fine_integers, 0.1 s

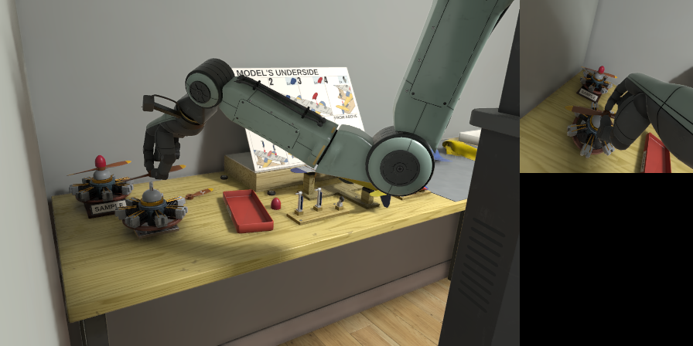R 403 472 928, 4 26 -97, 95 28 11, 5, tips 22 38 128, 24 71 131, 8 54 76, -14 51 67. Camera -414 446 1196, 92 -23 -31, -24 -97 2
40346,47231,92750,-17854,-24075,-3529,528,2230,3802,12827,2445,7102,13057,815,5378,7555,-1350,5078,6741

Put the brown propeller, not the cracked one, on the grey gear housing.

41712,47830,92422,-16946,-24420,-2568,0,2318,4276,12671,2459,6543,12780,814,5381,7546,-1348,5082,6733
